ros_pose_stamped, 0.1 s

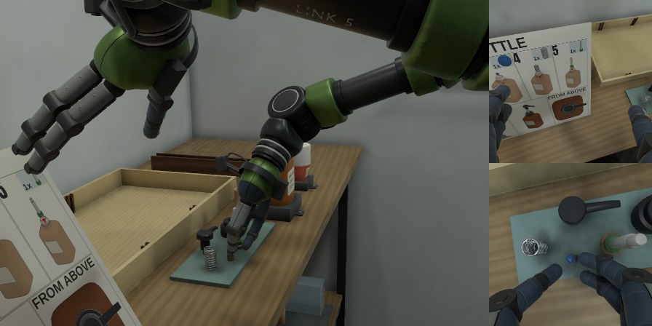R 549 -191 824, 34 2 -94, -14 -99 -7, 18, tips 0 -18 146, 12 17 147, -12 17 147. L 593 144 1076, 62 -23 -75, -38 -93 -3, 126, tips 0 75 145, 12 -74 147, -12 -74 147. Base. Camera 314 616 1188, 25 -93 -26, -97 -26 -3
right_pose: {position: {x: 0.5489, y: -0.1911, z: 0.8240}, orientation: {x: -0.982, y: 0.077, z: -0.172, w: 0.024}}
right_gripper: {position: 0.0181}
right_thumb: {thumb_x: 0.0000, thumb_y: -0.0179, thumb_z: 0.1455}
right_index: {index_x: 0.0115, index_y: 0.0173, index_z: 0.1468}
right_middle: {middle_x: -0.0115, middle_y: 0.0173, middle_z: 0.1469}
left_pose: {position: {x: 0.5933, y: 0.1440, z: 1.0755}, orientation: {x: 0.916, y: -0.185, z: 0.351, w: 0.055}}
left_gripper: {position: 0.1261}
left_thumb: {thumb_x: 0.0000, thumb_y: 0.0752, thumb_z: 0.1454}
left_index: {index_x: 0.0115, index_y: -0.0741, index_z: 0.1465}
left_middle: {middle_x: -0.0115, middle_y: -0.0741, middle_z: 0.1465}
base: {forward: 0.0000, left: 0.0000, turn_left: 0.000}

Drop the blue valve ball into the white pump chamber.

right_pose: {position: {x: 0.5545, y: -0.1913, z: 0.8111}, orientation: {x: -0.982, y: 0.077, z: -0.172, w: 0.023}}
right_gripper: {position: 0.0179}
right_thumb: {thumb_x: 0.0000, thumb_y: -0.0185, thumb_z: 0.1461}
right_index: {index_x: 0.0115, index_y: 0.0168, index_z: 0.1461}
right_middle: {middle_x: -0.0115, middle_y: 0.0172, middle_z: 0.1469}
left_pose: {position: {x: 0.5932, y: 0.1439, z: 1.0756}, orientation: {x: 0.916, y: -0.184, z: 0.351, w: 0.056}}
